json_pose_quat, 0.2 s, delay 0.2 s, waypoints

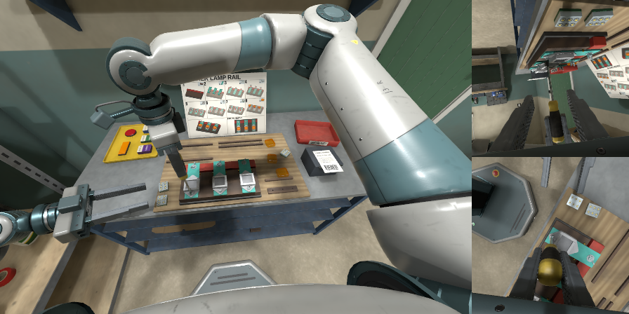R 416 122 219, -3 0 -100, 93 37 -3, 29. L 374 239 155, 33 -91 -26, 94 34 0, 54. Base. Camera 131 -6 574, 65 -7 -75, -11 -99 0
{"right": {"position": [0.416, 0.122, 0.219], "rotation": [0.010, -0.563, -0.826, 0.009], "gripper": 0.029}, "left": {"position": [0.374, 0.239, 0.155], "rotation": [0.497, 0.453, 0.652, -0.350], "gripper": 0.054}, "base": [0.000, 0.000, 0.000]}

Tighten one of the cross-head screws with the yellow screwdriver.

{"right": {"rotation": [0.003, -0.085, -0.996, 0.011], "gripper": 0.020}, "left": {"position": [0.374, 0.239, 0.156], "rotation": [0.501, 0.455, 0.648, -0.349]}, "base": [0.000, 0.000, 0.001]}
